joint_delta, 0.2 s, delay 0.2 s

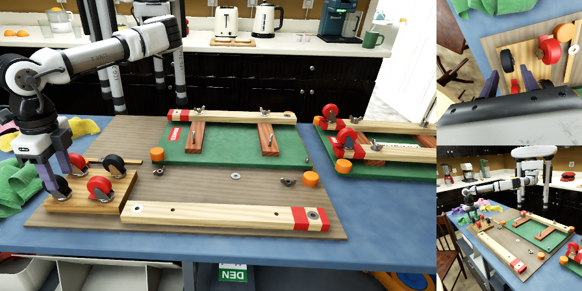R joints 12 97 99 61 79 85 54, 730 -439 895, 1 0 -100, -81 58 -1, 46. Torso joints 617. Base. Camera 1288 -400 1263, -70 47 -54, 55 83 2

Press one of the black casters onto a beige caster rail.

R502471516501518471498500
